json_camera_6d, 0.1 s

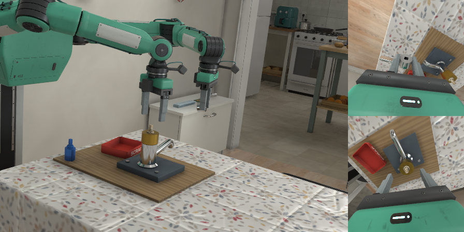R -66 -6 1510, -10 96 26, 65 26 -71, 78. L 107 -37 1688, -10 96 26, -35 22 -91, 33. Base. Camera 595, 10 -96 -26
{"right": {"position": [-0.066, -0.006, 1.510], "rotation": [0.753, -0.095, 0.652, 0.651, 0.257, -0.714], "gripper": 0.078}, "left": {"position": [0.107, -0.037, 1.688], "rotation": [0.933, 0.181, -0.311, -0.347, 0.217, -0.913], "gripper": 0.033}, "base": [0.000, 0.000, 0.000]}

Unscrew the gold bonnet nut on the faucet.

{"right": {"position": [-0.066, -0.004, 1.511], "rotation": [0.752, -0.095, 0.652, 0.651, 0.257, -0.714], "gripper": 0.078}, "left": {"position": [0.107, -0.037, 1.688], "rotation": [0.933, 0.181, -0.311, -0.347, 0.217, -0.913], "gripper": 0.000}, "base": [0.000, 0.000, 0.000]}
